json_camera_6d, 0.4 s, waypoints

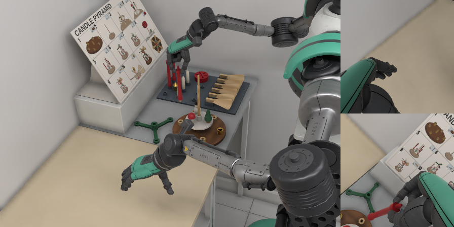R 29 -156 1471, 5 77 63, -97 -11 21, 5, tips 15 33 124, 15 62 125, 6 45 63, -10 42 57, -22 41 52. L -56 196 1121, 6 78 62, 93 17 -31, 96, tips 15 12 123, 21 -106 124, 4 -106 125, -13 -107 122, -28 -104 102. Base. Camera 1075, -6 -78 -62
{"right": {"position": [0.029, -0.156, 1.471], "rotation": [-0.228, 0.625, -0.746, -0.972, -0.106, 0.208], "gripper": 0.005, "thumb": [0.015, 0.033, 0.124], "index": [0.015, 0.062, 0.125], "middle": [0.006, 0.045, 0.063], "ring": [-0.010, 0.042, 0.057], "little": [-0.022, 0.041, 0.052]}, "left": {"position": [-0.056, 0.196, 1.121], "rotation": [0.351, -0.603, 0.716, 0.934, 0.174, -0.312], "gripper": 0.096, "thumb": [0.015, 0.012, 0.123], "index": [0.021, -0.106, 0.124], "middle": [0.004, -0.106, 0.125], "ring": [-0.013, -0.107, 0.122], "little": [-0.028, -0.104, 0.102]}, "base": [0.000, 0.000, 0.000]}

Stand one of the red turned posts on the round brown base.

{"right": {"position": [0.095, -0.078, 1.430], "rotation": [-0.228, 0.621, -0.750, -0.972, -0.097, 0.215], "gripper": 0.000, "thumb": [0.016, 0.045, 0.121], "index": [0.017, 0.050, 0.122], "middle": [0.006, 0.045, 0.063], "ring": [-0.010, 0.043, 0.056], "little": [-0.022, 0.042, 0.051]}, "left": {"position": [-0.055, 0.196, 1.121], "rotation": [0.351, -0.603, 0.716, 0.934, 0.175, -0.311], "gripper": 0.096, "thumb": [0.015, 0.012, 0.123], "index": [0.021, -0.106, 0.124], "middle": [0.004, -0.106, 0.125], "ring": [-0.013, -0.107, 0.122], "little": [-0.028, -0.104, 0.102]}, "base": [0.000, 0.000, 0.000]}
